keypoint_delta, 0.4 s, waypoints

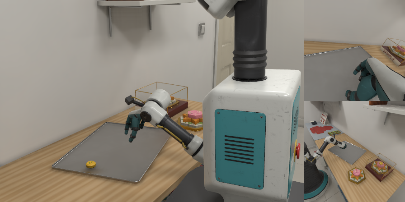R -101 535 1184, -36 93 -5, -34 -8 94, 30, tips 15 15 125, 15 78 126, 7 44 74, -9 40 66, -21 39 60. Base. Camera 610, -1 32 95, 100 2 0

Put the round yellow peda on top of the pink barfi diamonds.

R381530426516481442478488430t500500500i500500500m500500500r500500500l500500500 B500500500
